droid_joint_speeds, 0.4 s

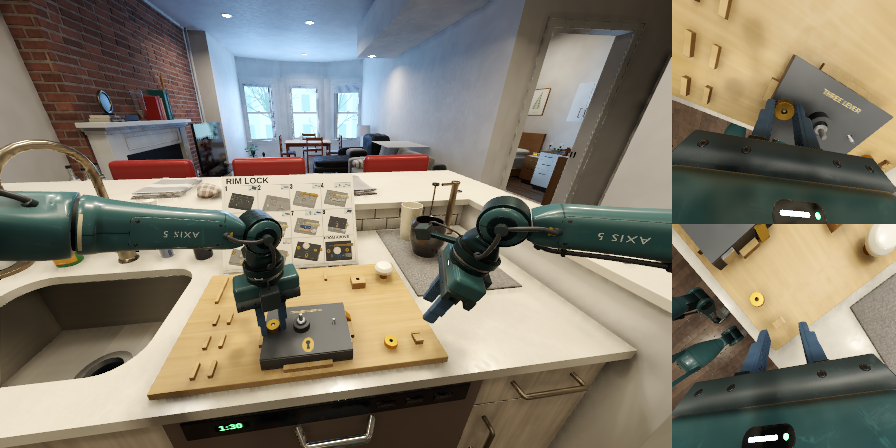R joints 125 62 -123 115 -76 62 -19, 452 -237 1025, 23 25 -94, 90 -42 11, 41. L joints 111 19 -118 88 -67 71 77, 487 68 977, 0 -1 -100, 27 -96 0, 26. Torso joints 397. Base. Camera 121 -12 1359, 90 -11 -41, -13 -99 0

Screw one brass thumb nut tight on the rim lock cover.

[0.00, 0.00, 0.00, 0.00, 0.00, 0.00, 0.00, 0.63, -0.13, 0.05, 0.19, -0.01, -0.15, 0.14, -2.02, 1.00, 0.000, 0.000, 0.000, 0.000]
